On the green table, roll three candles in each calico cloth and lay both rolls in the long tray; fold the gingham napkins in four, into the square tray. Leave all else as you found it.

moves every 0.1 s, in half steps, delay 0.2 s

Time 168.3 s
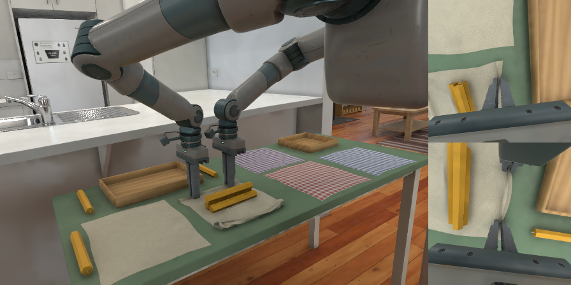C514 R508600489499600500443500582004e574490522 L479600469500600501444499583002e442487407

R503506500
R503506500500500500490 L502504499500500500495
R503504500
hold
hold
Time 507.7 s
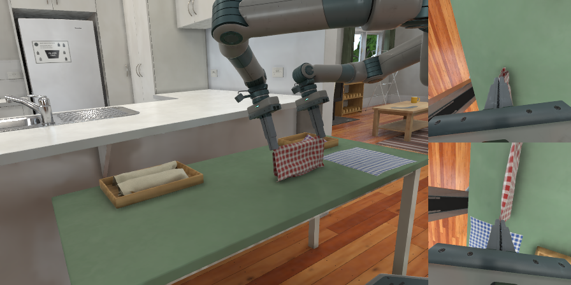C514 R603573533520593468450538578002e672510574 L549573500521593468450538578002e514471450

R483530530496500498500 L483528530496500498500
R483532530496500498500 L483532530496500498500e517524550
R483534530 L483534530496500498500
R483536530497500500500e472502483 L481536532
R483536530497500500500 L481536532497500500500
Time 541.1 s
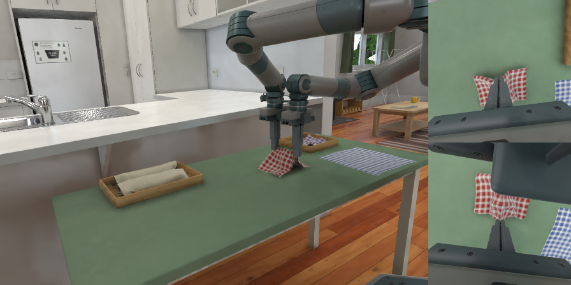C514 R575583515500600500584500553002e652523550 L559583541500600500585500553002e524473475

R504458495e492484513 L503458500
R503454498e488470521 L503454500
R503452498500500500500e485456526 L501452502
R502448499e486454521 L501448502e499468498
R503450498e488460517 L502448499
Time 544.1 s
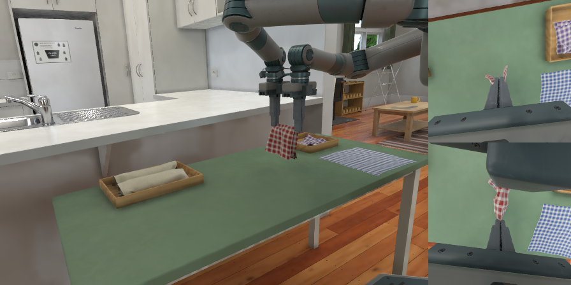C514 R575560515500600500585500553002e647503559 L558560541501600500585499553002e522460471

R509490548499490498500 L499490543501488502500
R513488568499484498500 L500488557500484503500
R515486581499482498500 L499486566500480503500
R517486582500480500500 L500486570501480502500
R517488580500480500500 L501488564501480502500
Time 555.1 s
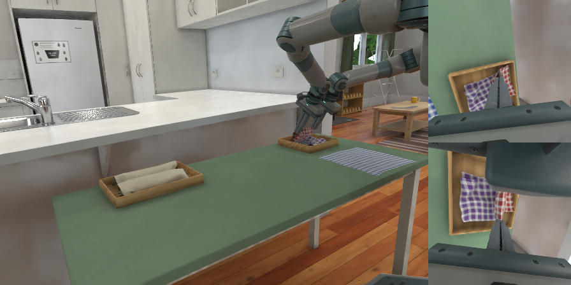C514 R624581619474588540453453574002e724501589 L598581602475588539452453574002e572474519

hold
hold
R502498496 L502498493
R506500491 L506500491
R509502486 L509502486
R513504480 L511504482
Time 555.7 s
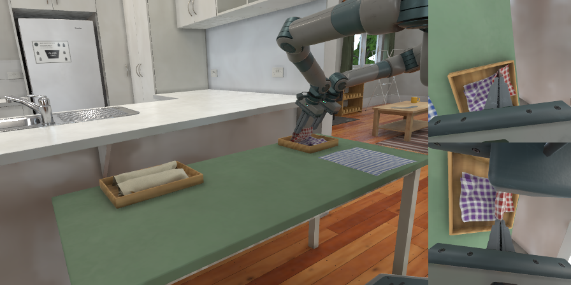C514 R624581619474588540453453574002e724501589 L599581602475588539452453574002e572474519

R518504477499500498500 L515506476
R521506474 L518506471e503498500
R521508472 L520508470
R521510472 L522508469
R520510470 L520510470
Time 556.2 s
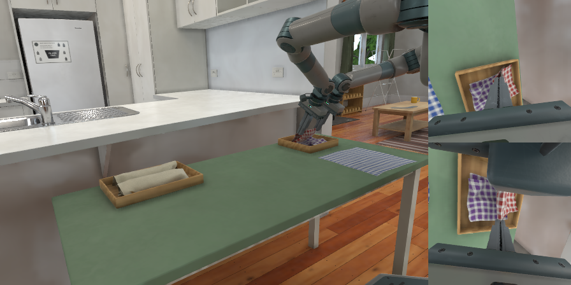C514 R628583614475588539453453575002e727502588 L602583598475588540452453574002e572474519

R520510473 L520510473
R518508474 L518510474
R518510477 L516510475
R515510476 L515512476
R515512476 L513512478e492524493
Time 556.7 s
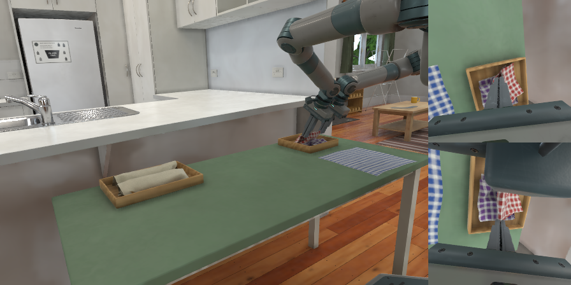C514 R632585609475588539453453575002e731504587 L606585592475588539453453574002e572475519

R514512479 L513512478e492532493
R514512479 L512512479e491534492
R513512480 L513514480
R513514480 L511514482
R511516482 L511514482
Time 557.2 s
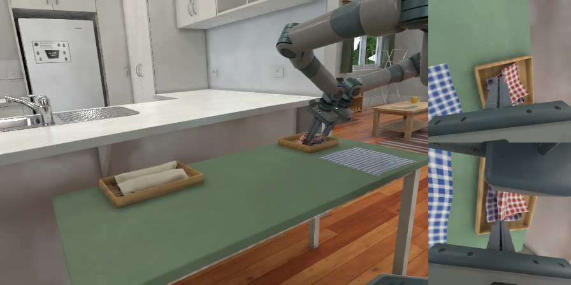C514 R635588605475588539452453575002e733506586 L609588588475588539452453574002e571480518

R511516482 L510516480
R508512484 L507514482
R508510487 L505512486
L503506490
hold
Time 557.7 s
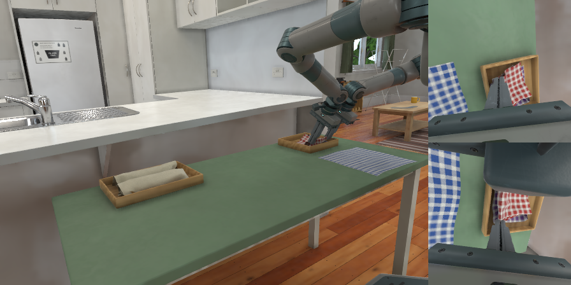C514 R637592602475588539452453575002e735508585 L611592585475588539452453574002e571483518

R500500497
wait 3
R496488501 L497490502
R492478506 L490480507499500498500
R485464514499500498500 L485464516
R481454522498500497500 L480452520498500497500
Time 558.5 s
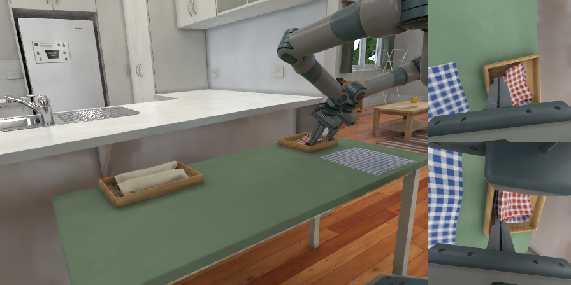C514 R637592602475588539453453575002e735508585 L611592585475588539453453575002e571483518

R478446527498500497500e476462518 L478444524
R476442525498500497500 L476442525498500497500
R478442524498500497500 L479444526496500498500
R481446522496500498500 L481448522e494464499
R484448519496500498500 L484448519e498464501
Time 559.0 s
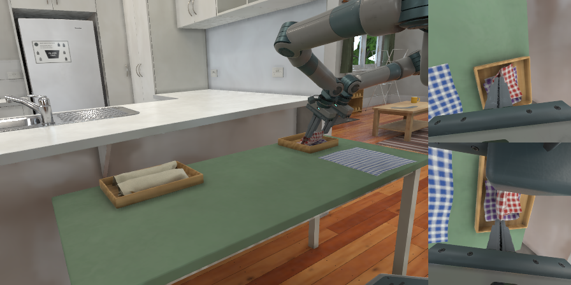C514 R633582607476590538452455575002e731501588 L607582590476589538452455575002e568476517

R483448518 L483448518499500498500
R485450516499500498500 L483450518498500497500
R483450518499500498500 L483452518
R483454518498500497500 L483454518
R483456520 L483454520497500500500
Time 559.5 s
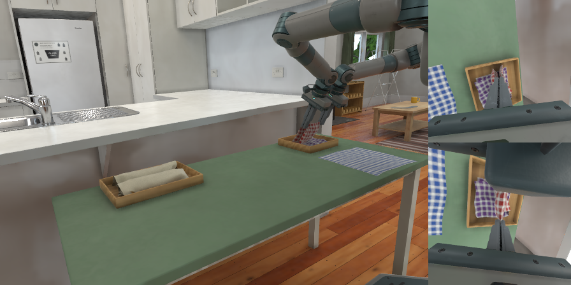C514 R630572611477591536451458576002e728495590 L603572595478591536451458576002e566469517

R483458520 L483458520
R482458523499500498500 L482460523
R481460524 L481462524499500498500
R480462527 L479462526
R479464528 L479464528e507486502
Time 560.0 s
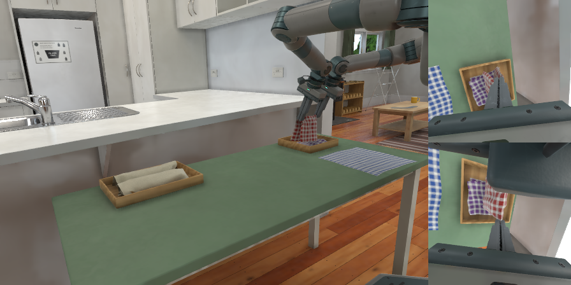C514 R626564616478591534451459577002e725491592 L600564599478591534451459577002e566465517

R478466531500500500500 L480468530
R478472531 L478472531500500500500
R478478534 L478478531
R475486534500500500500e467486502 L475484534
R475490536e466490501 L475490536
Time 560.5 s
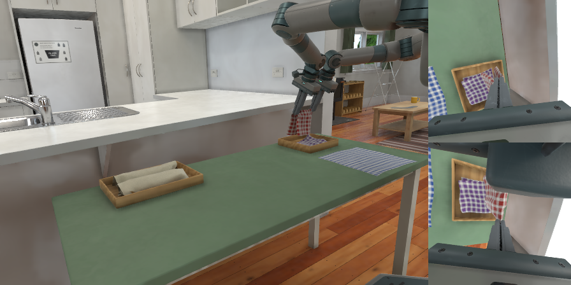C514 R622557623479592533450460577002e720487593 L596557606479592534451460577002e567462517

R473494538 L473494540
R471494542 L471496542
R471494544503500500500 L469496543503500500500
R469494546504500502500 L469494546504500502500
R469494546 L467494547
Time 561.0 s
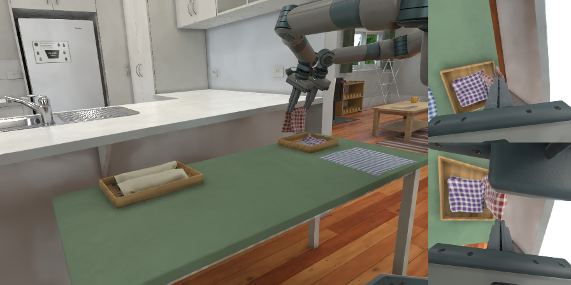C514 R616556631479592533450461577002e713486593 L590556615479592533451461578002e571465519

R469494546504500502500 L469496546504500502500
R471496544504500502500 L469496543505500504500
R471496542505500504500 L470496540
R471498542505500504500 L471498539505500504500
R473500540508500504500 L471502539508500504500
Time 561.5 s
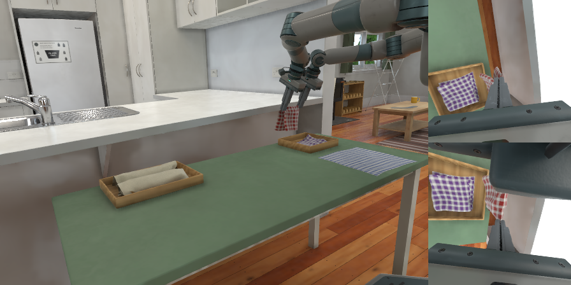C514 R610556641478591535451459577002e705486592 L584556625478591535451459577002e577471522

R471506539508500504500 L473506540509500506500
R473510538509500506500 L473510538509500506500
R478514531509500506500 L478512531509500506500
R484518525508500504500 L484516522
R491524514507500502500 L490524513506500505500
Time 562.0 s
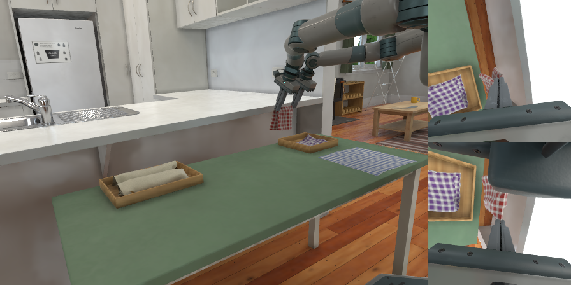C514 R604557650475589538452454575002e699488591 L578557634476589539452454575002e585477524

R495530506505500504500 L494530505
R496538501e485520494 L496540498505500504500
R497544500 L498542497
R499540498503500500500 L498540494
R500532497 L498530494
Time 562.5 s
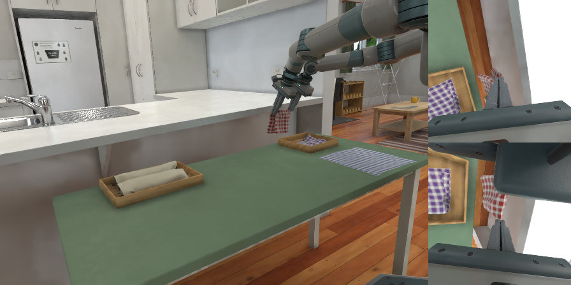C514 R602564653473587542453450573002e697492590 L577564637474587542454450574002e591484525

R500518497 L501518492
hold
hold
hold
hold
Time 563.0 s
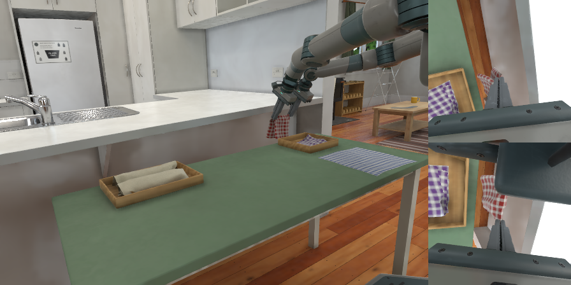C514 R602569653473586542453450573002e697494589 L576569637473586543454450573002e594488525

hold
hold
hold
hold
hold
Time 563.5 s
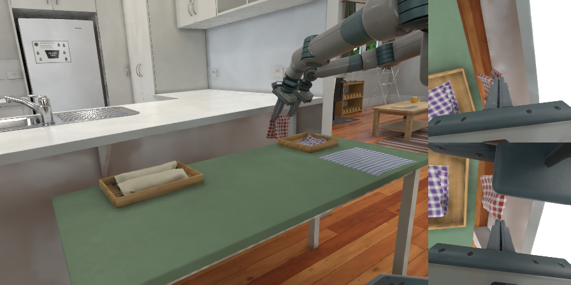C514 R602569653473586542453450573002e696494589 L576570637473587543454450573002e594488525

R504502495 L502500489
R507508490 L505508484500498500500
R511518484498502501500 L509514476
R513522480 L511520472e477494492
R515522476 L514520469e474492492
R515520474 L513518468e475496494
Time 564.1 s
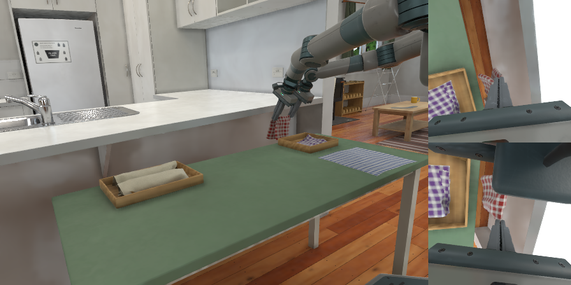C514 R603571652473587542454450573002e698495589 L577572635473586542453450573002e590488524

R515518474 L516516468e477500492
R517516472 L516516468
R517516470 L516516468
R517514470 L516514468
R517512470 L516512468
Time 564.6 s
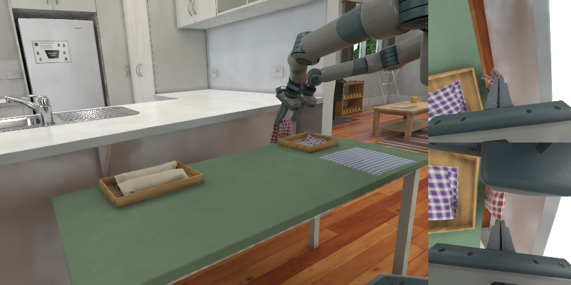C514 R606575648473587542454450573002e702497589 L580576631473586542453450573002e585486523

R518508471 L516510468
R518508471 L519508468
R518506471 L519506468
R519506468 L519506468
R520506470 L519506468e493490498
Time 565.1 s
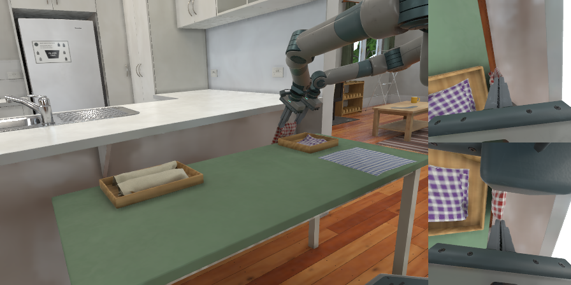C514 R610579641473587542454450573002e708500589 L584579624473586542453450573002e579484521

R520504470 L519506468e493492498
R519504468 L519506468
R520504470 L519506468
R520504470 L518506467
R518504471 L518506467
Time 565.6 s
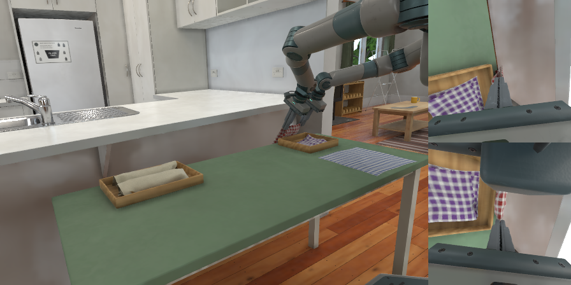C514 R614580636473587542454450573002e714501589 L588580619473586543453450573002e576481521

R517504470 L519508468
R517506470 L519508468
R519506468 L520508470
R520506470e514502499 L517508470
R520504470 L517508470
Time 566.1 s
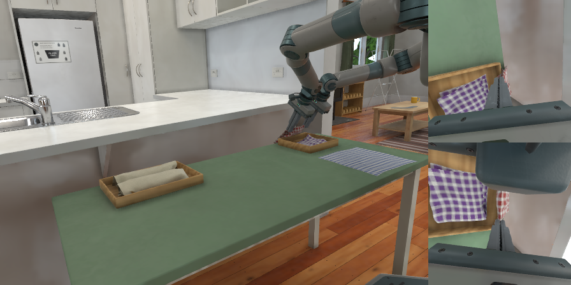C514 R618582630473587542454450573002e718502589 L592582613473586542453450573002e574480520

R518504471 L517508470
R517504470 L517508470e500502500
R518506471 L519508468e500500500
R520506470 L520508470e504500502
R520508470 L519508468
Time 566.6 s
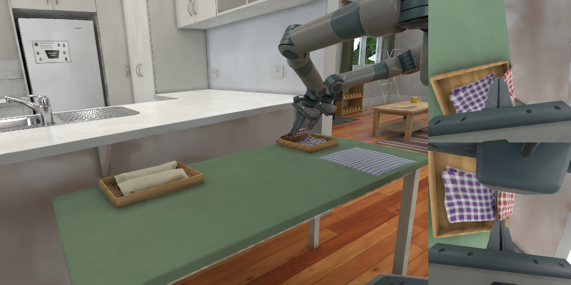C514 R622583624473587542454450573002e722503588 L596585607473586542453450573002e573480519

R519508468 L517510470
R519508468 L517510470
R519508468 L517512470
R520508470 L519512468
R520510470 L519512468
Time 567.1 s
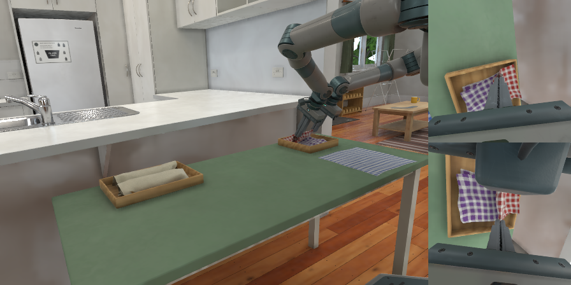C514 R626585618473587542454450573002e727504588 L600587602473586542453450573002e572480519

R519510468 L519510468
R517510470 L519510468
R517510470 L519510468
R518510471 L519512468
R519510468499500498500 L517512470497500500500
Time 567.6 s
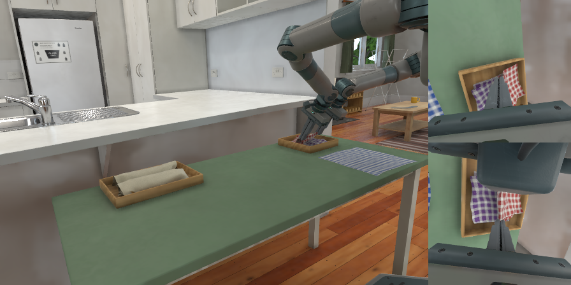C514 R630587613473587542454450573002e730507586 L604589596473586542453450573002e572482519

R517510470 L517512470e507506502
R516510471499500498500 L517510470
R517510472498500497500 L517508472499500498500
R517508472 L515508474
R515508474496500498500 L514508475496500498500
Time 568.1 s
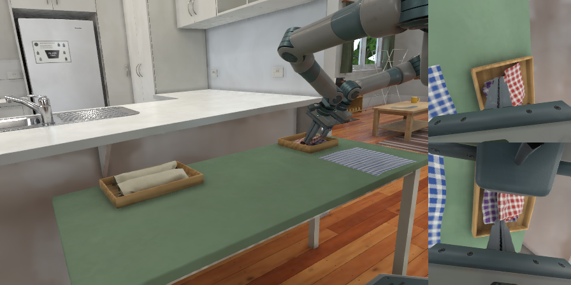C514 R633590607474587541454451574002e733508585 L608592590473587541453451573002e572483519

R513508478e504498499 L512506476
R510506483 L508504481
R506502488499500498500 L506502488499498498500
hold
hold
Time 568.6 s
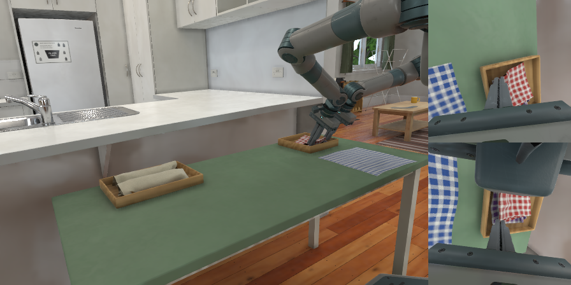C514 R636592603474588540453453575002e734508585 L610594586474588540453453574002e572484519

L499498496500500500500
hold
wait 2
R498498501 L497498502
R496498505 L496498505
R496498508 L493500508
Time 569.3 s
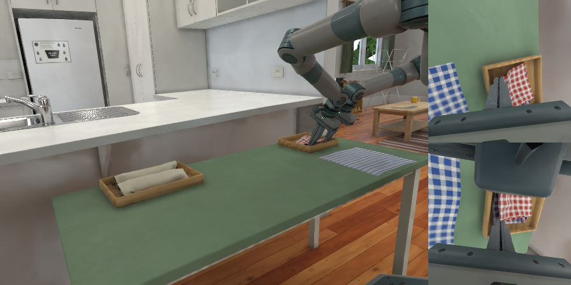C514 R636592602475589539453454575002e734508585 L610594586475588540452453574002e572484518

R494498509 L493500508
R494498509 L493498508
R494498509 L493498508
R494496509503498500500 L494498509
R494496509 L494498509
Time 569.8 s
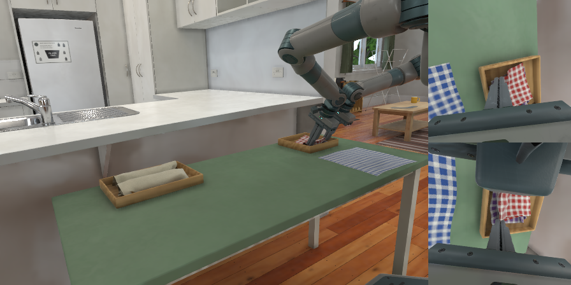C514 R635592605475589539453454575002e733508585 L609594588475588539452453574002e572484519

R494496509 L494498509
R494498509 L493498508
R493498508 L493498508
R493498508 L493498508
L495498506
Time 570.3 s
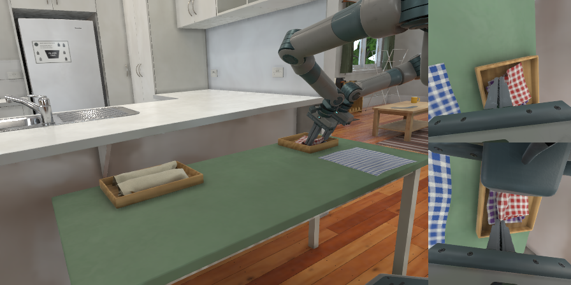C514 R634592607475588540452453574002e732508585 L608594590475588539452453574002e573484519

R498496501
hold
hold
hold
R502498496 L501498492500502500500
R504498492 L505498486
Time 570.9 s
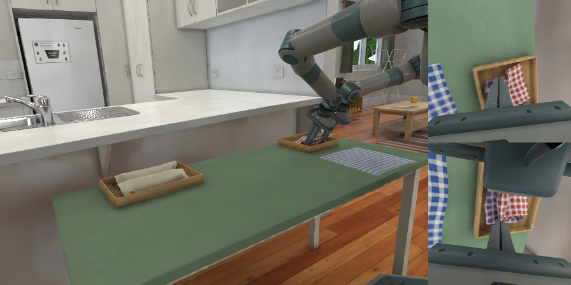C514 R634592608474588540452453574002e732508586 L608594591475588540452453574002e573485519

R504498489 L507498482
R504498489500500500510 L508498481500500500510e500496500
R504498492500500500505 L506498485500500500505
R502498493
R502496496 L502496493500500500509
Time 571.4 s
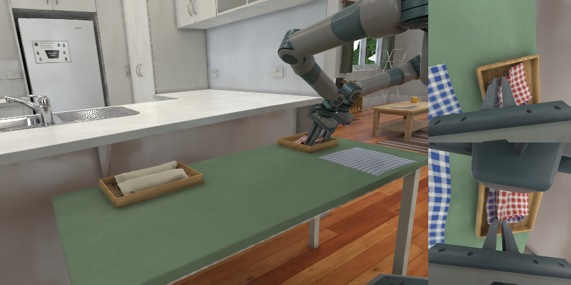C514 R634592606474588540452453574010e733508585 L609594588475588540453453575004e573484519

R500494497500500500514 L501496494500500500514
R500494497 L500494497
R500492497500500500504 L500492497
R501490494 L502490496
R502486493 L502488493500500500503
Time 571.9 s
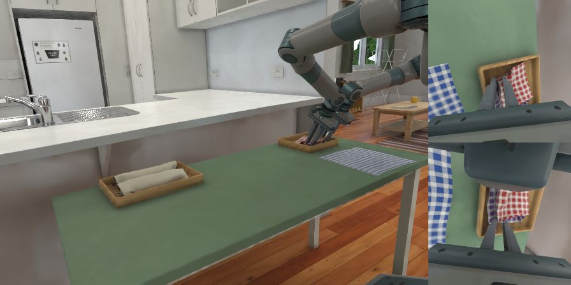C514 R635592606474588540452453574019e733508585 L609594588475588540453453575018e573484519

R504482492499500498500 L503482490
R506478488499500498503 L504476489
R508474487 L506472485499500498500
R508470484496500498500 L508470484496500498504
R508466481495500496500 L508466481494500495500
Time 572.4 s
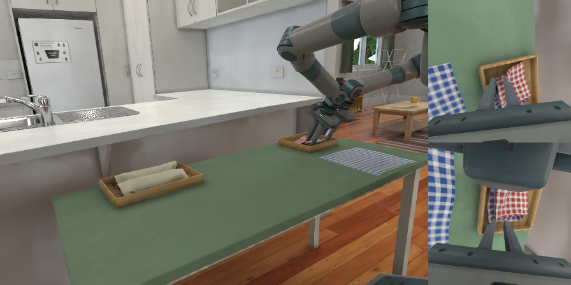C514 R636588605475589539452454574022e734506586 L610590587475588539453453575021e571481519

R509464476490500493505 L509460478491500494500
R512460469484500489500 L510456473486500491500e485462496
R511456464480500487503 L509452468480500487505e485458496
R513452460476500485500 L511448464476500485500
R515450459476500485500 L512444463475500484503
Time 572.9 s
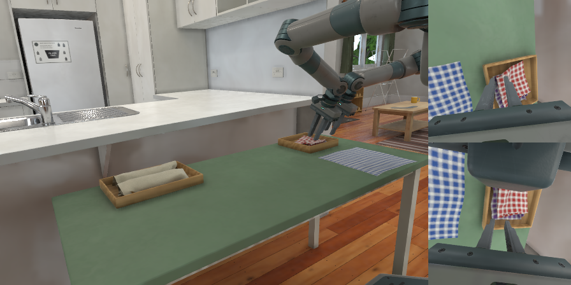C514 R638581600479592532450462578030e734501588 L612583582479592533451462578030e568474518

R516444458475500484500 L513438460475500484500
R516436458475500484505 L515432459475500484500
R517430455475500484500e481452514 L517428460475500484500
R518428457475500484500 L516428458474500485503
R514438462479500486500 L515436464478500487500
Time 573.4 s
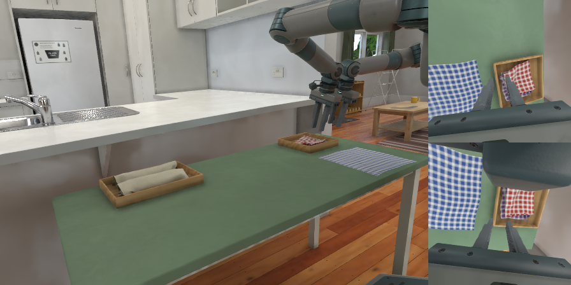C514 R641570592490598516447481583035e732493590 L615570575490598516447481583033e563465515

R513452470483500488500 L513450470483500490500
R508470481 L508470481490500493500
L503484490
hold
hold
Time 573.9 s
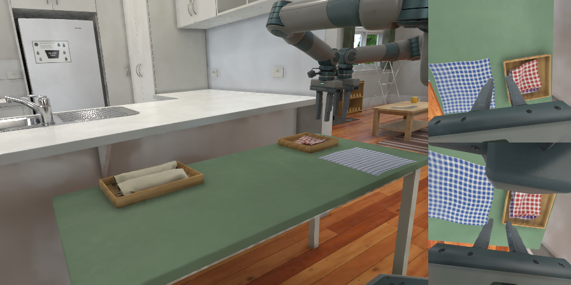C514 R644561587497600505446494584035e730488592 L617561570497600505447494584036e561461513

hold
R510502490 L503502488
R521506482497502500500 L506506475500502500500e500498500
R543514468 L513514453497502500500
R562520456496504498500 L518520437497504500500
R578528444496504498500 L523530418496504498500
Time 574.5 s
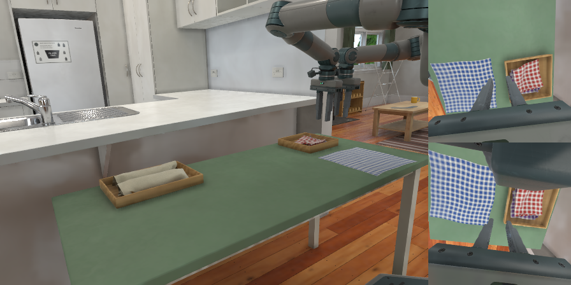C514 R646562585497600504447495584035e733488591 L618562568497600504447495585036e560461513

R589534436495506496503 L527536405495506496503
R596542431495506496500 L527540400
R596544431495504496500 L526544398495504496500e491524494
R589546436496504498500 L525546404e492528496
R580546440496502498500 L521546412
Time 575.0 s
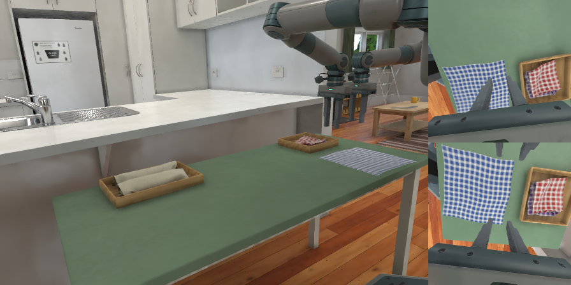C514 R662569574499600501450498586038e748492587 L623569551499600502449498586039e557464511

R567548450 L516548421499502498500
R558552454 L512552429
R552558459 L507558435
R545560464 L506562441
R537560470 L503562450
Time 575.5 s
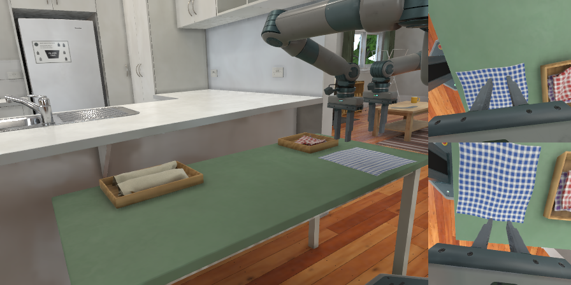C514 R678579563500600499450500587038e760497582 L626579534500600501451499587039e556472510

R526556475 L503558460
R518552484e504520492 L502552476e508540497
R510550490 L502550486e508534501
R505546494 L501546492
R501542494 L501542494
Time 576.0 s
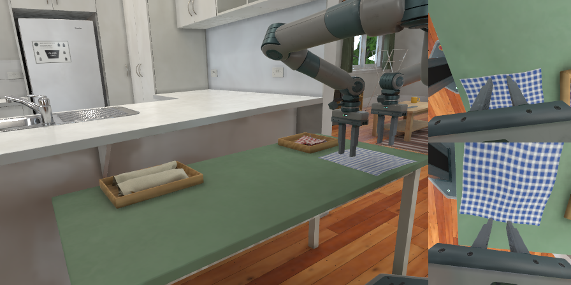C514 R684591558500600499450501587038e763501579 L627591526500600500451500587039e556482509

R501534494 L500534497500500500500
R499524496 L500524497
L500514497
hold
R499500498
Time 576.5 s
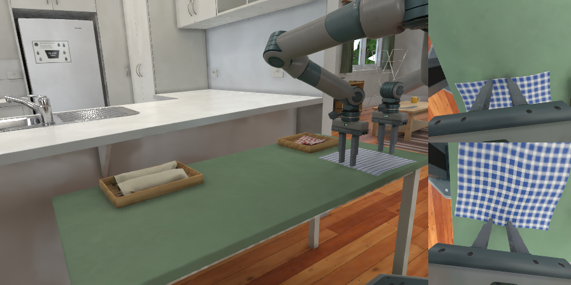C514 R685599558500600499450501587038e762505578 L628599526500600500451500587039e557487509

hold
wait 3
R500500497 L499500498
R500502497 L499502498
hold
R499504498500500500496 L500504497500500500495
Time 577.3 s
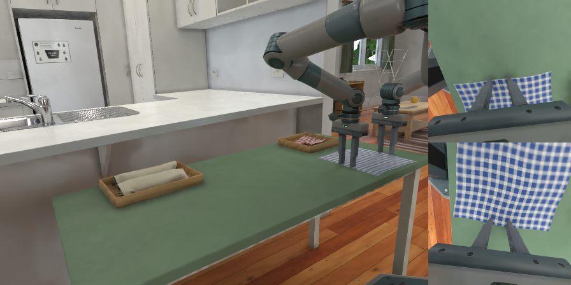C514 R684600558500600499450501587038e762505578 L628600526500600500451500587039e558487509

R499504498 L500504497
R499504498 L500504497
R500504497
R500504497500500500494 L500504497500500500494
R500502497
